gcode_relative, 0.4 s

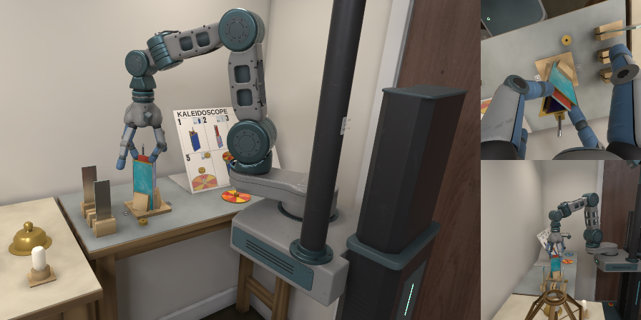R 494 217 179, 0 0 -100, 93 36 0, 37, tips 0 -27 157, 99 0 156, 0 29 157, -97 0 156. Base. Camera -386 740 518, 65 -69 -32, -71 -70 7

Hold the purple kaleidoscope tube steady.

G91 G1 X0.0 Y0.4 Z-0.2 A0.0 B0.0 C0.0 S89.6
M100 (thumb) 0.0 -22.7 0.1
M100 (index) 19.7 0.0 -13.1
M100 (middle) 0.0 25.2 -0.3
M100 (ring) -22.7 0.0 -13.8
